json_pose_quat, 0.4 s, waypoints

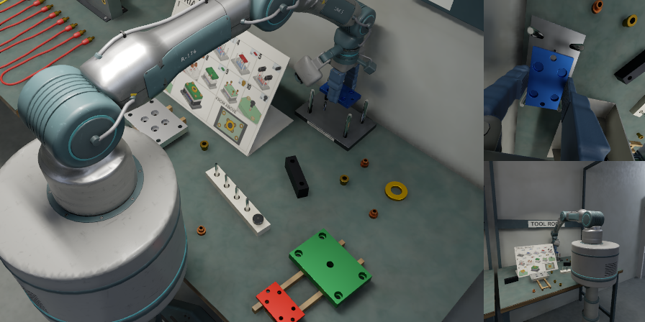R 731 -29 120, -10 0 -100, -100 1 10, 57. Base. Camera -175 -593 1156, 43 44 -79, 71 -70 0
{"arm": {"position": [0.731, -0.029, 0.120], "rotation": [0.033, 0.704, -0.708, -0.035], "gripper": 0.057}, "base": [0.000, 0.000, 0.000]}

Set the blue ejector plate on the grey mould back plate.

{"arm": {"position": [0.731, -0.029, 0.073], "rotation": [0.031, 0.704, -0.709, -0.033], "gripper": 0.047}}
